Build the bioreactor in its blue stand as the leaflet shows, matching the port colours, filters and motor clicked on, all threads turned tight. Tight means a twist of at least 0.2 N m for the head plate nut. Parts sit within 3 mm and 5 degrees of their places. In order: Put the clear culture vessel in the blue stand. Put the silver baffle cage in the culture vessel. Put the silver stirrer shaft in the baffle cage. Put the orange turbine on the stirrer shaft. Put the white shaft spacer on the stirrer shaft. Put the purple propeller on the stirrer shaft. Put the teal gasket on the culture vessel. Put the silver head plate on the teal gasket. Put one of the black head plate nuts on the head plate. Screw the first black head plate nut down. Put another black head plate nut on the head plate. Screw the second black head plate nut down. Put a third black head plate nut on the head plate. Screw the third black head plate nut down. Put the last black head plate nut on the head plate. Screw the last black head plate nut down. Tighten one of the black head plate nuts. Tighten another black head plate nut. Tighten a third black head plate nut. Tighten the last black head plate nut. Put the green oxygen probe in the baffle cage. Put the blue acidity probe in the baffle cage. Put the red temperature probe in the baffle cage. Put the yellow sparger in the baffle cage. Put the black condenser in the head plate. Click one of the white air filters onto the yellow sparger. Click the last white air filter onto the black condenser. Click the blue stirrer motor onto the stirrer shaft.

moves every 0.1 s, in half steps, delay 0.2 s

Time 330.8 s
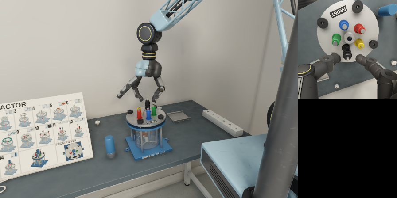C521 R497573445493600500401493508038t500469676i530624657m500530678r470624658e589444400

R422508546499500497500
R406546556
R402560556
R404566555
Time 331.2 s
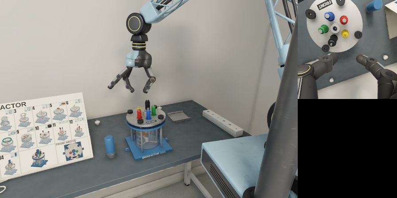C521 R484567452494600500400494508039t500468676i530625657m500530678r470625657e585447405

R404570557
R404572557e421582575
R402570554
R404570555
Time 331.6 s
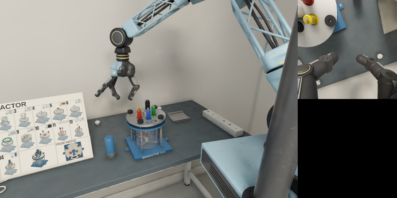C521 R465580463495600499400495508040t500468676i530625657m500531678r470625657e569462424

R404568555
R404570555502500501500
R404570555
R404570555
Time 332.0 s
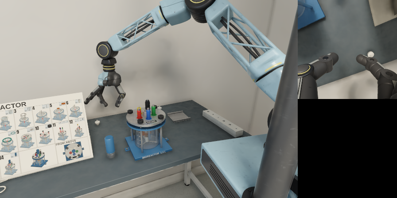C521 R445594475495600499400495508040t500468676i530625657m500531678r470625657e552480437

R407568554
R419560549
R433550539
R456532524
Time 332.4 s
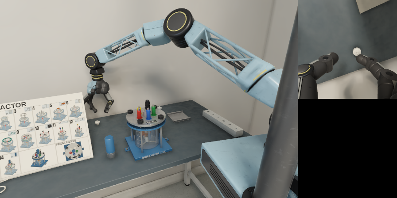C521 R426608486496600498400496508040t500468676i530625657m500531678r470625657e533503442

R480514510
hold
hold
R502504501
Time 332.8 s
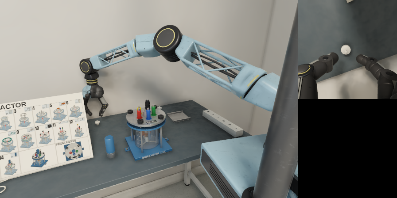C521 R419614490495600499400496508040t500468676i530625657m500531678r470625657e523517442

R501520503
R501538504
R501550503
R502550501
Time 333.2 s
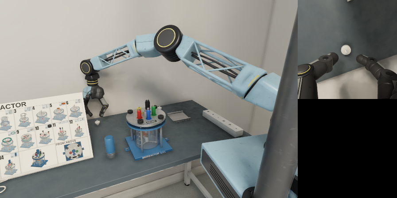C521 R419616490495600500400495508040t500468676i530625657m500531678r470625657e523517442

R500540500
R500530500
R500518500
R502506501
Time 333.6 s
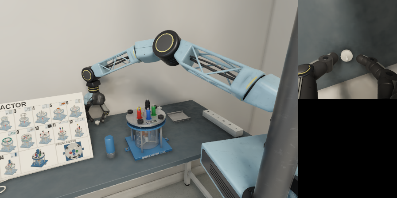C521 R419626491495600499400495508040t500468676i530625657m500531678r470625657e522521443

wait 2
Rt500502500m500499500
Rt500505500m500496500
hold
Rt500505500m500496500
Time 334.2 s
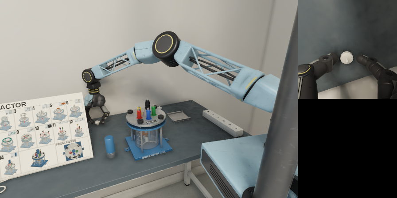C521 R419627491495600499400495508039t500468676i530625657m500530678r470625657e522522443

Rt500505500m500496500
Rt500505500m500496500
Rt500505500m500496500
Rt500501500m500499500
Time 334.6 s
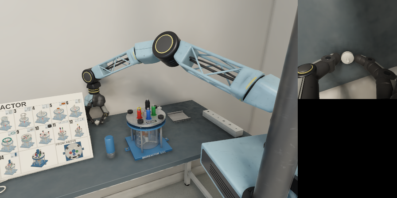C521 R419627491495600499400495508028t500474676i530625657m500525678r470625657e522522443

Rt500513495i500496503m500479492r500497503
Rt500526488i500493506m500459479r500493506
Rt500536480i500493506m500448467r500493506
Rt500535481i500492506m500450468r500492506
Rt500535482i500492506m500449469r500492506
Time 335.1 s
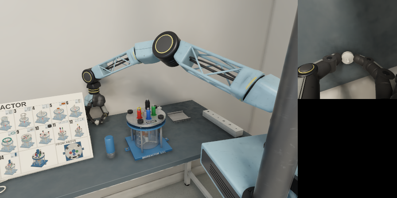C521 R419627491495600499400495508023t500477675i530621659m500523677r470622659e522522443

Ri500492506r500492506
Ri500492505m500448468r500492505
R503494499i500492505r500492505e504502508
R506468496500502500500i500492505r500492505
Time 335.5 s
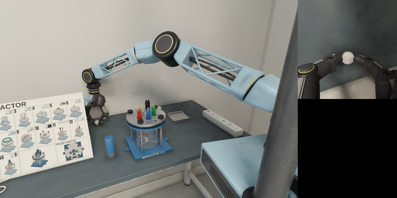C521 R419627491495600499400495508021t500478674i530612667m500523677r470613667e522522443

R516442490500504500500i500492505r500492505
R538422473500510500500i500492504e548418501
R560422457500516500500
R577424445499518502500
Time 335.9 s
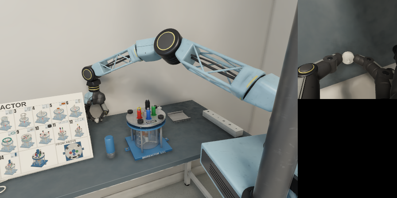C521 R420621490495600500401495509021t500478674i530603672m500523677r470603673e524518444

R583428439500520500500i500496501
R588432436498522499500
R591432435498524499500
R593430434498524499500
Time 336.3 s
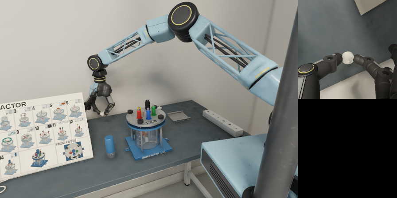C521 R434606479494600501402494521021t500478674i530597675m500523677r470600675e539494441

R593428434498524499500
R591430433498524499500
R591432435498522499500e575416432
R591432435498522499500e574424428
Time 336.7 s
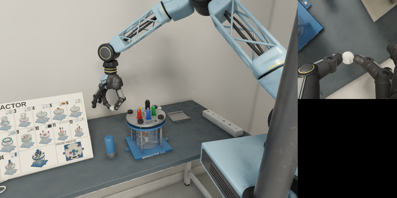C521 R453592466494600503407493537021t500478674i530594676m500523677r470600675e555472430

R588434436498522499500
R586438436499522497500
R587442434499522497500
R576464443498520499500
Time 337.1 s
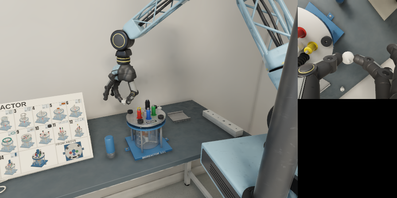C521 R471579453494600504415492552021t500478674i530594676m500523677r470600675e571455414

R553500461498514499500
R528524480497508497500
R510520495
hold
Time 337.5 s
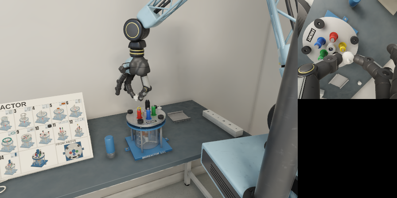C521 R486572442494600505422492562021t500478674i530594676m500523677r470600675e581444397

hold
R500500500
R500504500499500502500
R500512500
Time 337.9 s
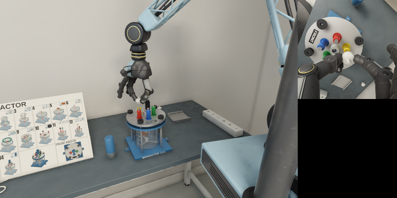C521 R487574441495600504423494564021t500478674i530594676m500523677r470600675e580445397

R500518500
R500520500
R500516500
R500514500
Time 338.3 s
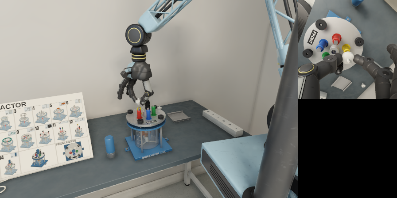C521 R487576441495600504423493564021t500478674i530594676m500523677r470600675e580445398

R500512500
hold
hold
R500512500
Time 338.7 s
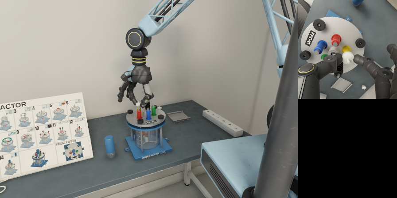C521 R487579441495600504423493564021t500478674i530594676m500523677r470600675e579446400

R500520500
R500526500
R500532500
R500532500
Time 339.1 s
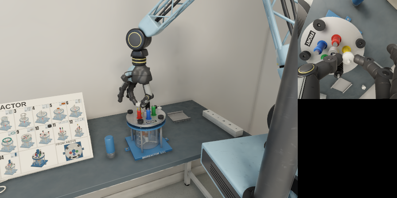C521 R487580441494600504423493564021t500479674i530594676m500523677r470600675e579446400

hold
hold
R500518500500500500500
R500508500
R500498500501500503500
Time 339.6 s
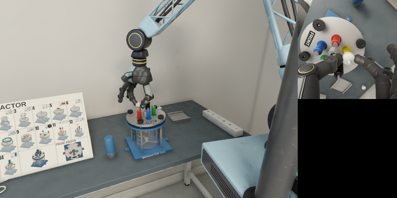C521 R487580441494600505423492564021t500479673i530594676m500523676r470600675e579446400

R501492498
R501490498
hold
hold
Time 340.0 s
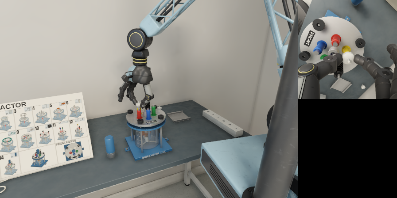C521 R487579441493600505423491564021t500479674i530594676m500523677r470600675e580445398

hold
R500506500
R501512503
hold
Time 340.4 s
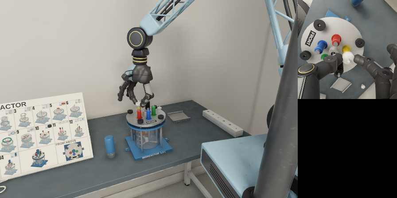C521 R487578441493600505423491563021t500478674i530594676m500523677r470600675e580445398

hold
hold
hold
Rt500518493m500471488
Rt500501500m500499500
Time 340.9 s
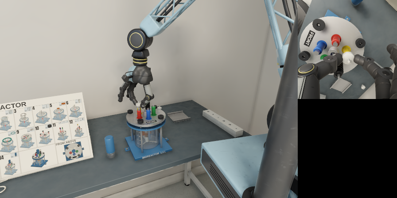C521 R488580441493600505423491563021t500479674i530594676m500523677r470600675e580445398

Rt500499500m500500501
R500504500m500500499
Rt500499500m500499500
Rt500499500i500502499m500500499r500502499
Rt500495500i500504498m500503500r500503498
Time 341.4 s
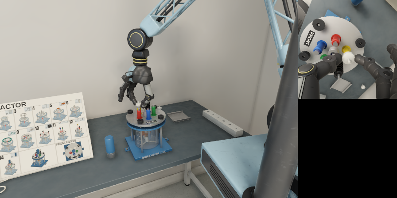C521 R488580441493600505423491563026t500477675i530594676m500526678r470600675e580445398

Rt500495500
R500500500t500495500m500503500
Ri500511494m500501500r500510494
Rt500498501i500518490r500515490
